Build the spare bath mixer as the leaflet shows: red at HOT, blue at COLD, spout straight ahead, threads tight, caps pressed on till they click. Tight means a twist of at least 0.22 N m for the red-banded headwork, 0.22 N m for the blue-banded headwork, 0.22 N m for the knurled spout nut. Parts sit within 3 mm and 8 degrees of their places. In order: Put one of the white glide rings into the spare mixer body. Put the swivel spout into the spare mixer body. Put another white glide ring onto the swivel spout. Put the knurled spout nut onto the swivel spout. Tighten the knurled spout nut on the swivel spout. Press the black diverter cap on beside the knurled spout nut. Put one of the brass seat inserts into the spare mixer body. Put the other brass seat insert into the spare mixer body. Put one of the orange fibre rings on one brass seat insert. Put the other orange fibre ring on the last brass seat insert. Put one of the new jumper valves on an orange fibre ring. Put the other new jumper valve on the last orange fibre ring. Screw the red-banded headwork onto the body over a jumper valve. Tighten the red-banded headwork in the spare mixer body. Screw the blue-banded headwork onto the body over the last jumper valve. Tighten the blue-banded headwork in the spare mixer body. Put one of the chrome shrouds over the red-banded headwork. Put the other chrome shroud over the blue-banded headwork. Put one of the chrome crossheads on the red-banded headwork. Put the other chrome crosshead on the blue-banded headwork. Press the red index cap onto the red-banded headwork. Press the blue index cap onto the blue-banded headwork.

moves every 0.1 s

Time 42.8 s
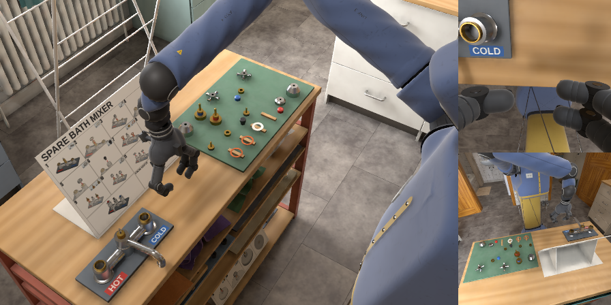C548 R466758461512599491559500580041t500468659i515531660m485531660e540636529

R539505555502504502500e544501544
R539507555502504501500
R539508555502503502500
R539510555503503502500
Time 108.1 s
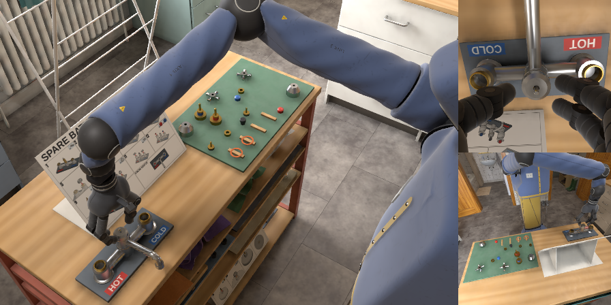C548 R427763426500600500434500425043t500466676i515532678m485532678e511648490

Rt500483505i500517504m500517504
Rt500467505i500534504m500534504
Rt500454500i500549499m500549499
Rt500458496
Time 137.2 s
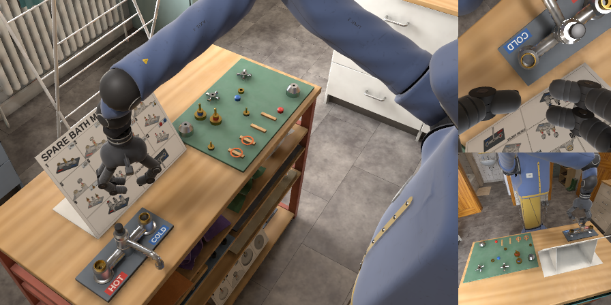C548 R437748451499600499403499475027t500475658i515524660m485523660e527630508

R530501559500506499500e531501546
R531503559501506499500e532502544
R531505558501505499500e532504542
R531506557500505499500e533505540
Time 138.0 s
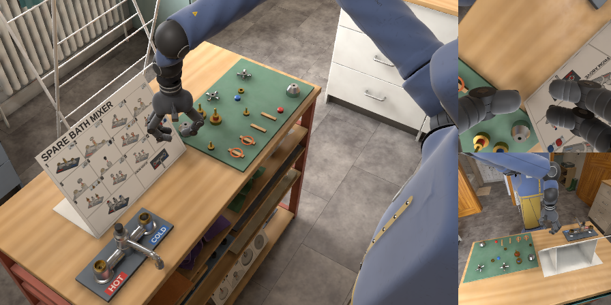C548 R463753501500600499400500491027t500475658i515524660m485523660e558632543

R530510556501506500500e537515534
R530511556501506500500
R530513557500505500500
R530513557500505499500
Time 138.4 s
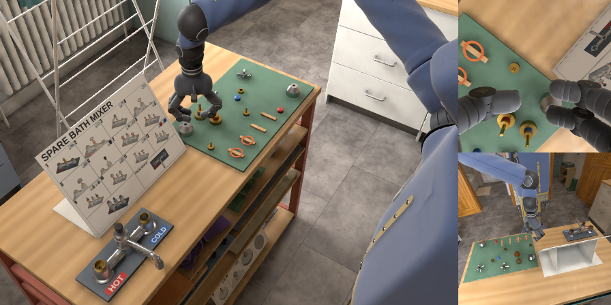C548 R475758525499600499400499499027t500475658i515524660m485523660e575638557

R530513557501506499500e534513522
R529513556501506500500e533511519
R529514555501506500500e533513518
R530516556501506500500e531516517
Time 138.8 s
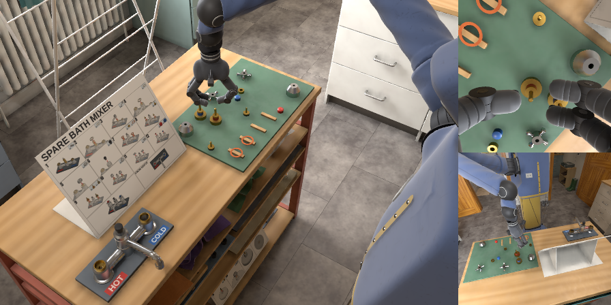C548 R488765549500600499400500508027t500475658i515524660m485523660e591643566

R530517556501506500500e529516515
R529517555501506500500e527516514
R529518554501505500500e524516512
R528519554501505500500e523520512
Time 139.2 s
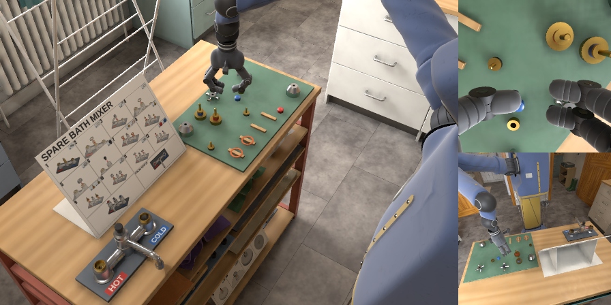C548 R501773573500600499401500516027t500475658i515524660m485523660e604649572

R527522551501504500500e521525512
R524523545e516525510
R517521532501501500500e510525508
R510517518e507526507
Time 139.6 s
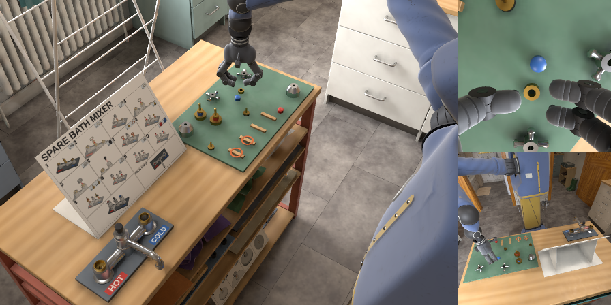C548 R511783592500600499402500520027t500475658i515524660m485523660e612659576

R504509506
R502502500
hold
hold
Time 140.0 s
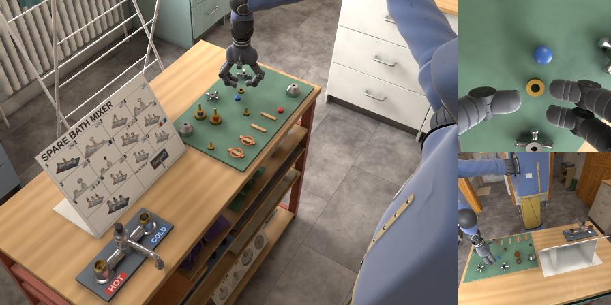C548 R512786594500600500402500520027t500475658i515524660m485523660e613662577

hold
hold
R500498498
hold
R499497498
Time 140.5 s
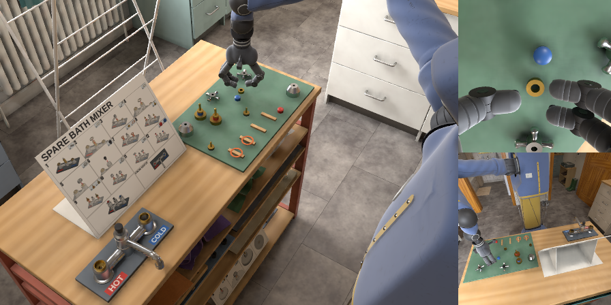C548 R512785594500600500402500520027t500475658i515524660m485523660e613662577

hold
R500498498
hold
R501502499
R502510499
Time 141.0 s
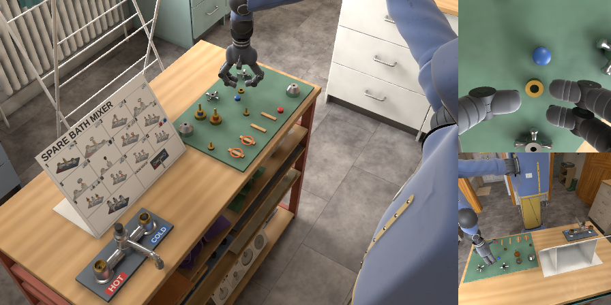C548 R511786594500600500402500520027t500475658i515524660m485523660e613662577

R502515499
R501515499
R501510499
hold
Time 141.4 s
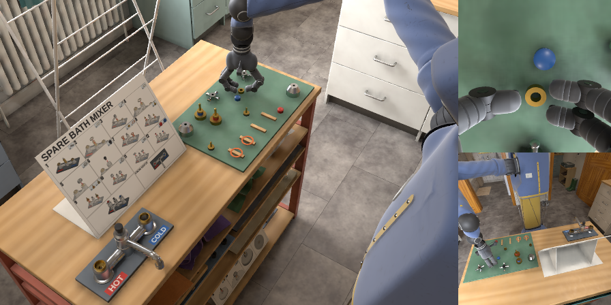C548 R512792594500600500402500520027t500475658i515524660m485523660e612666577

hold
R500498498
hold
Rt500505500i500495500m500495500
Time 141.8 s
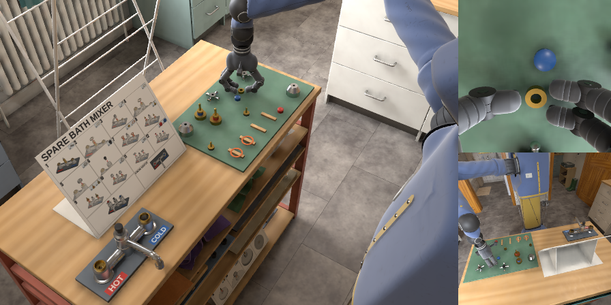C548 R512792594500600500402500520026t500475658i515524660m485523660e612666577

hold
Rt500505500i500495500m500495500
Ri500495500m500495500
Rt500502500i500495500m500495500
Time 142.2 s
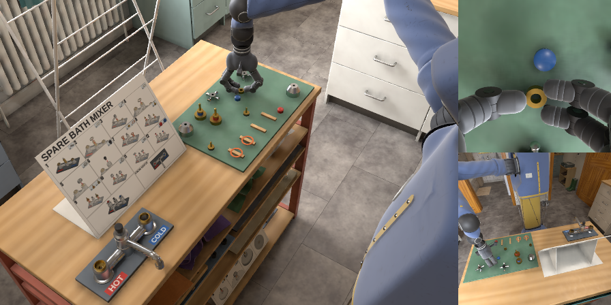C548 R512793594500600500402500520014t500480658i515517660m485517660e612666577

Rt500503500i500495500m500495500
Rt500503500i500495500m500495500
Rt500500499i500499499m500499499
Rt500502498i500498498m500498498
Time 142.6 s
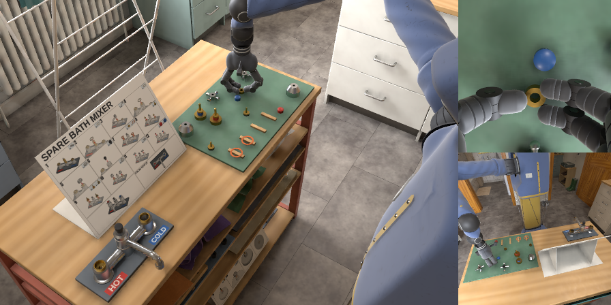C548 R512792594500600500402500520012t500480659i515515660m485514661e612666577

Rt500504497i500497497m500497497
R500492498
R499480496t500505498i500496498m500496498
R494470486e496487497
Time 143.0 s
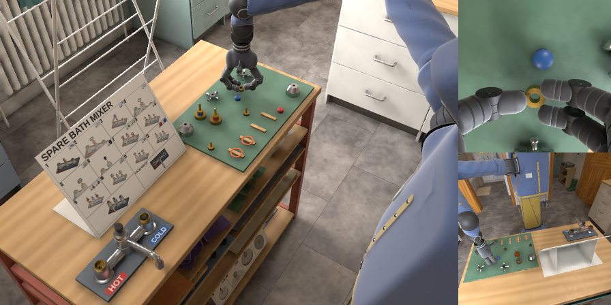C548 R511788594500600500402500520012t500481658i515515660m485515660e613665577

R487465469e490484495
R479468453500498499500e481485493
R474474444500497499500e475488492
R473480441500497499500e472489491
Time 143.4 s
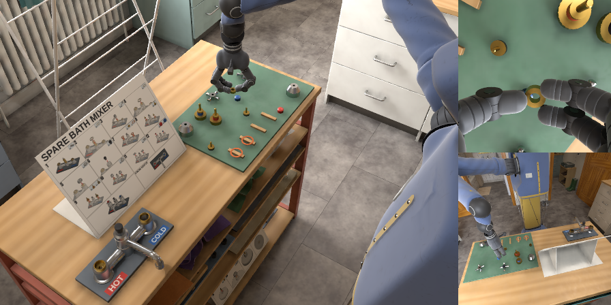C548 R502776574500600500402500517012t500481659i515515660m485515660e607658575

R473483440500497500500e470491490
R473486439499496500500e466492488
R472487438499496500500e464493487
R472489439500497500500e462494485
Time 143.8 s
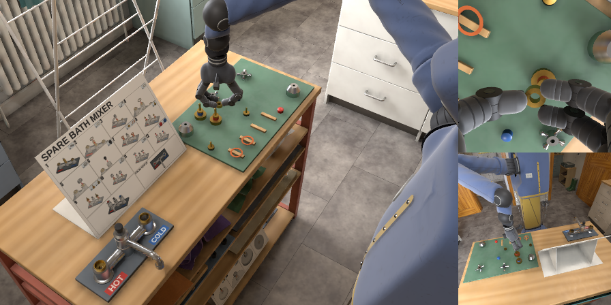C548 R490771549500600500401500512012t500481659i515515660m485515660e594653570

R472490439500497500500e461496484
R473492439499497500500e460497482
R472492438499496500500e459496480
R473494438499496500500e458498478
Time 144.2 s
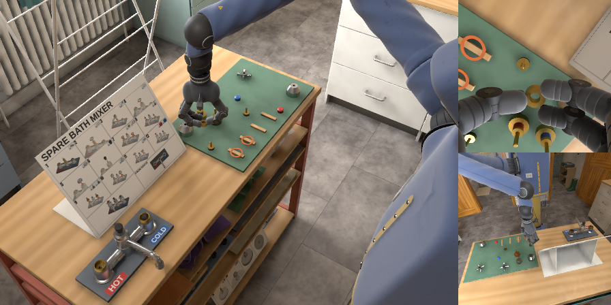C548 R478768524500600501400500507012t500481659i515515660m485515660e576650562

R472494438499497500500e458499476
R473494438500497500500e458500474
R472494438500497501500e457501471
R472496438500497501500e458500469
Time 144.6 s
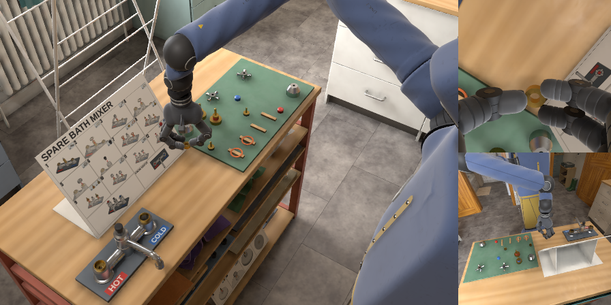C548 R466766498500600501400500503012t500481659i515515660m485515660e558648550

R472497439499497500500e459500467
R472498438499496500500e458502464
R472499439500496500500e459504462
R473501438500496501500e460506460
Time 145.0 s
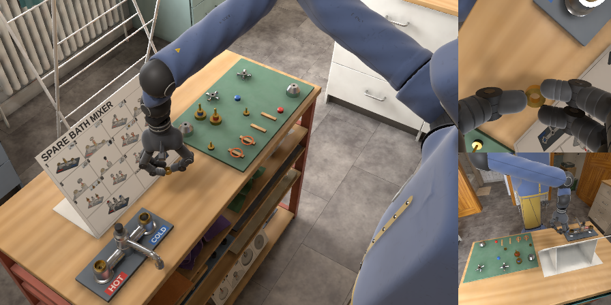C548 R453766473501600500400501498012t500481659i515515660m485515660e540648534

R473502438500497501500e462507459
R473505440500498501500e464508458
R475509443500498501500e465512457
R480513456e473515467
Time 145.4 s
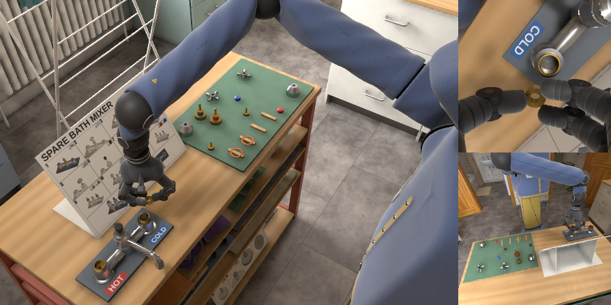C548 R442770449501600501400501495012t500481659i515515660m485515660e524650516

R488516473e483516481
R495514488e492513493
R500507496
R501500499
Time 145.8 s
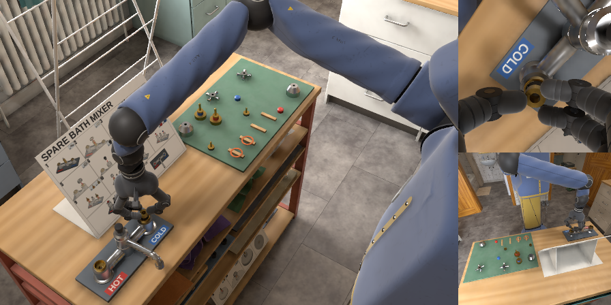C548 R440775444500600500400500494012t500481659i515515660m485515660e519655511

hold
hold
R500499499499500499500
R499500499499499496500e495497490
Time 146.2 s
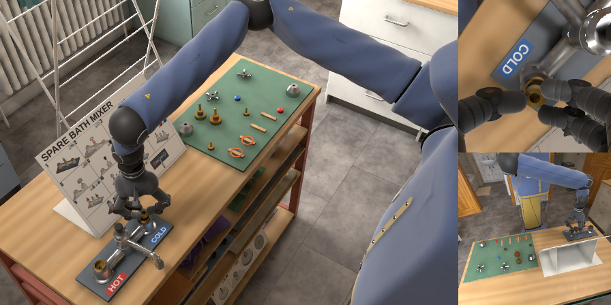C548 R440775444501600499400501494012t500481659i515515660m485515660e519655511

R498501499500499495500e493493484
R499502498e495493487
R500504499e498498495
R501505500e499502499
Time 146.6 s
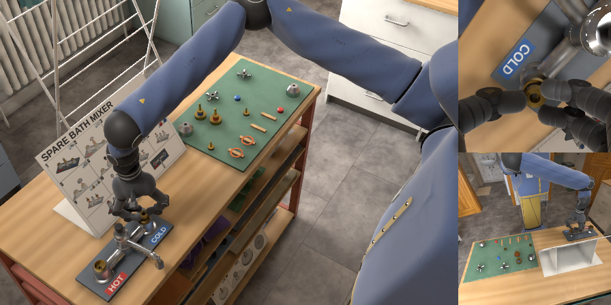C548 R439776445505600500400505494012t500481659i515515660m485515660e517652506

R501504499e498505499
R501505498e498506499
R500503498
Rt500506497i500496499m500496499
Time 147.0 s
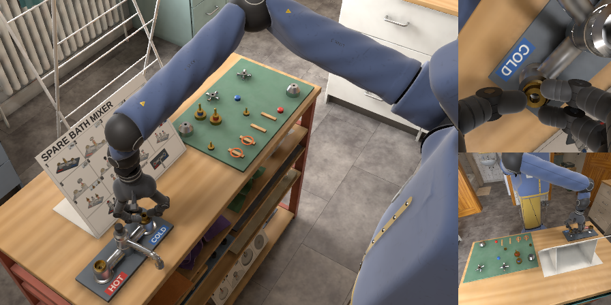C548 R439778445505600500400505494012t500481659i515515660m485515660e517653506

hold
R501499499
hold
hold
Rt500504497i500497498m500497498
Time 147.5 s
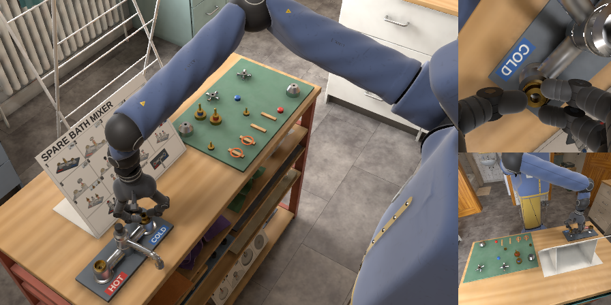C548 R439778445505600500400505494011t500481658i515515661m485515661e517653506

R500498498t500501499i500499499m500499499
Rt500499500i500501500m500501500
R501498499t500498500i500502500m500502500
R501498499t500496500i500504500m500504500
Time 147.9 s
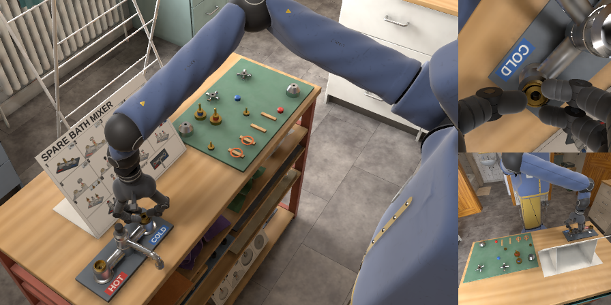C548 R439778444505600500400505494013t500481658i515516661m485516661e517653506

R501496499t500490501i500510500m500511500
R503487501t500487502i500515500m500515500
R507478506500499500500t500490501
R519475521500496500500m500507499e519482522
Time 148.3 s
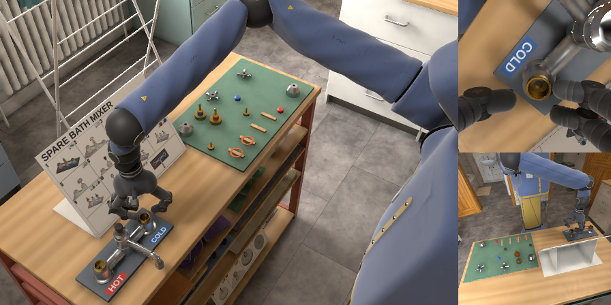C548 R440774446504600500400504493039t500468660i515529661m485529661e519650508

R532481536500491500500i500502499e528482535
R541488546500487501500t500500499e536484544
R544493549500485500500e540486546
R546497550500484500500e542490545
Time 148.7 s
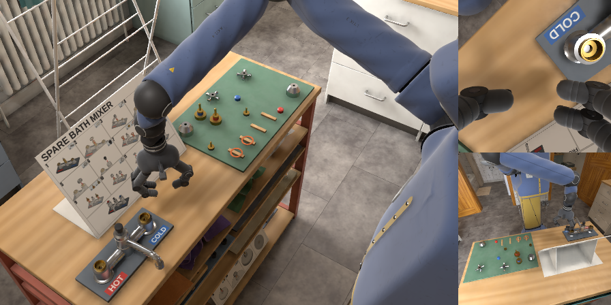C548 R456768463503600500403503476042t500467659i515531660m485532660e534642525

R545500550500483500500e543492543
R545502549500483500500e544495541
R545502550500483500500e546496539
R546504551500484499500e548499538
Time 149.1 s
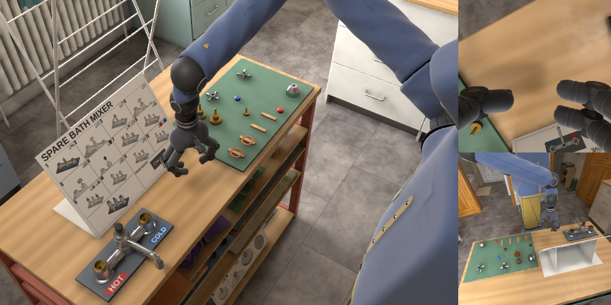C548 R475769485501600501412501453042t500467658i515531660m485532660e554638543

R544505550500484500500e549499535
R544507549500483500500e550503534
R545508549500483500500e552505532
R545510549500484500500e553507530
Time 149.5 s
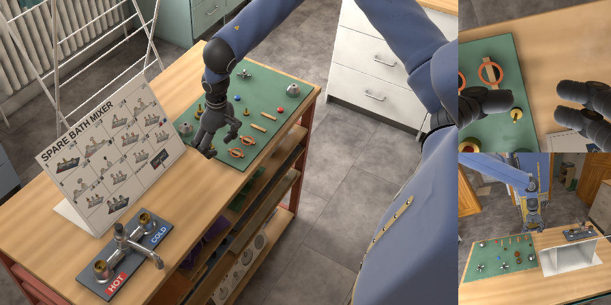C548 R494772506500600500426500433042t500467658i515531660m485532660e577638558

R544513548500484500500e553510528
R540516545500486500500e549513525
R536520540500488500500
R525520527e530524518
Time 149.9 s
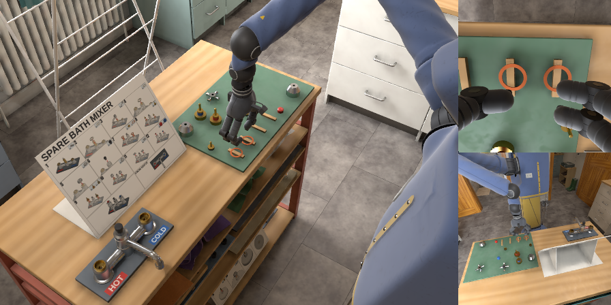C548 R511780526499600499442499419042t500467658i515531660m485532660e598643568

R514518514501497499500e515529514
R505511505e505520508
hold
hold
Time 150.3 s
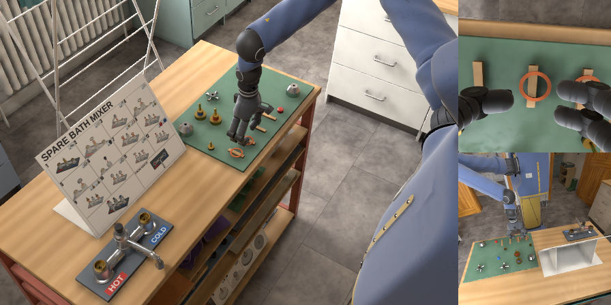C548 R515785530500600500444500417042t500467658i515531660m485532660e602651572

R501498498
hold
hold
R501507499e502516505
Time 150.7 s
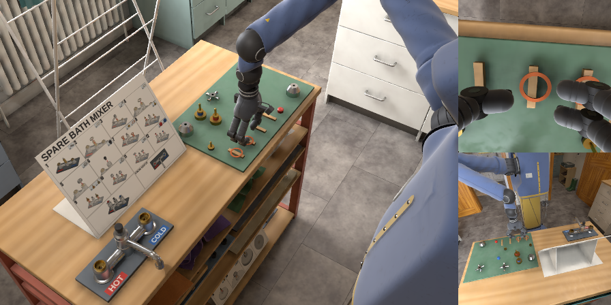C548 R515785530500600500444500417042t500467658i515531660m485532660e602651572

R501515499e502528508
R501518500
R501514500
R501508498
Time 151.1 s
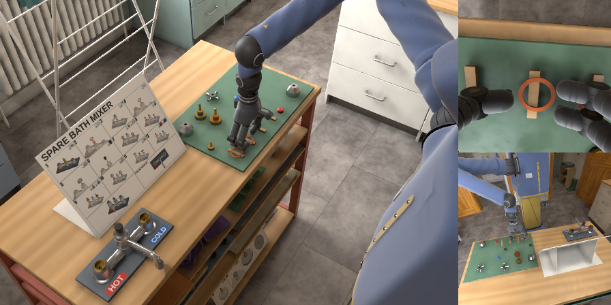C548 R515792530500600500444500417042t500467658i515531660m485532660e602659574

hold
hold
hold
R500498499t500505500i500496500m500496500
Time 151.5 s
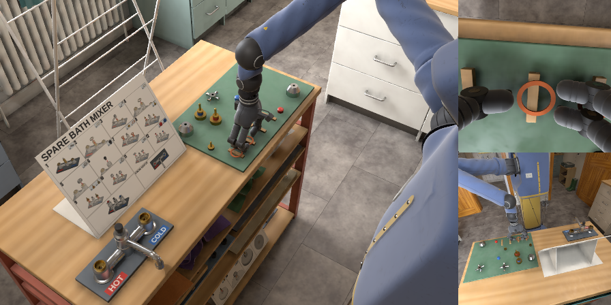C548 R515793530500600500444500417042t500467658i515531660m485532660e602659574

R499498499t500506500i500495500m500490500
Rm500495500
Rt500503500i500495500m500495500
Ri500495500m500497500
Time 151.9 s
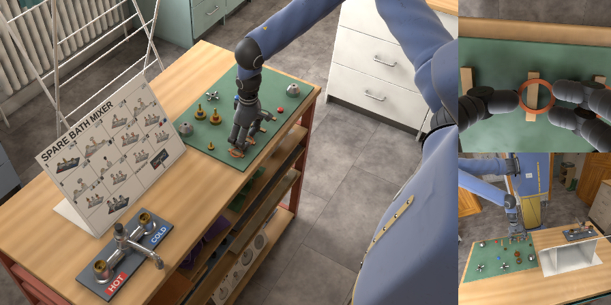C548 R515793530500600500444500417031t500473659i515526660m485525660e601659574

Rt500498500i500500501m500499500
Rt500499499i500500499m500499499
Rt500500499i500500499
R500498499t500503499i500497499m500497499
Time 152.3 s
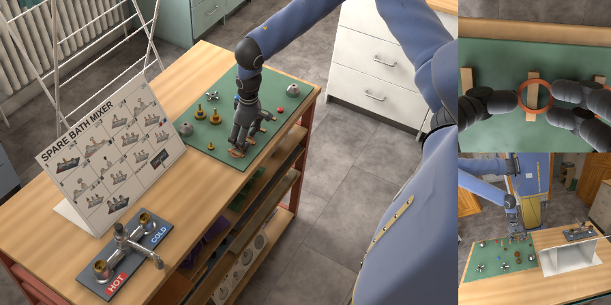C548 R515793530500600500444500417030t500472658i515525659m485523659e602659574

R500496499
R501493499
R501490498
R500482498
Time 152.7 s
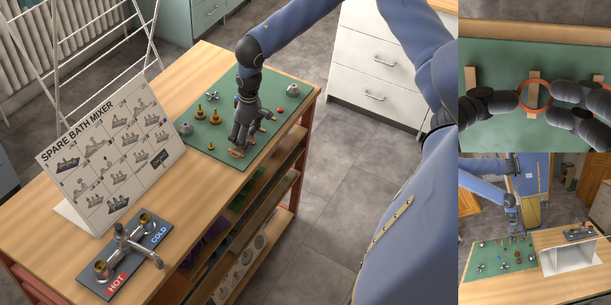C548 R515791530500600500444500417028t500473658i515524660m485522659e602658574

R498474495t500503499
R490464486500499500500e495482494
R481457476500498500500e484476489
R472459465500496500500e471475484
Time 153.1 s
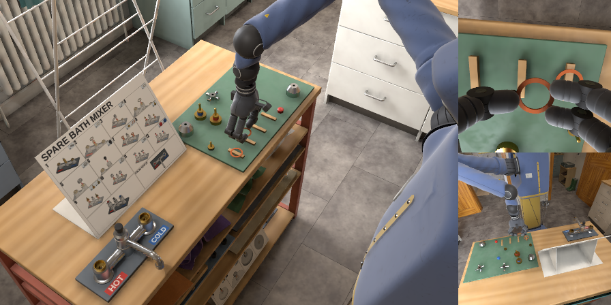C548 R511777525500600500445500417028t500473658i515524660m485522659e600651571

R467465457500494499500e460478480
R463471453500493499500e454481477
R462475452500493500500e454484475
R462479452500493500500e454487473
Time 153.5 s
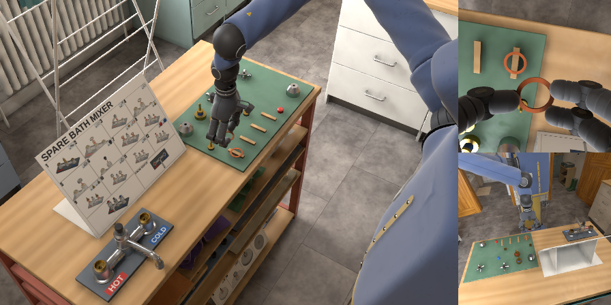C548 R496765507500600500453500412028t500473658i515524660m485522659e582641561

R462481451500494500500e454489471
R462483450500494500500e454491469
R460485449500493501500e455492467
R460487448499493501500e455494464
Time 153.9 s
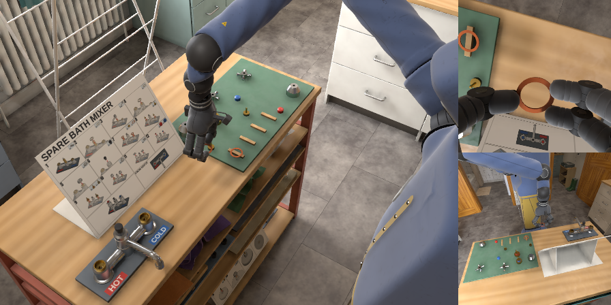C548 R479758487500600501461501408028t500473658i515524660m485522659e561636547

R461488449499493500500e457495463
R461490450500493500500e458497461
R460491449500493501500e459499459
R460493449500494501500e460501457
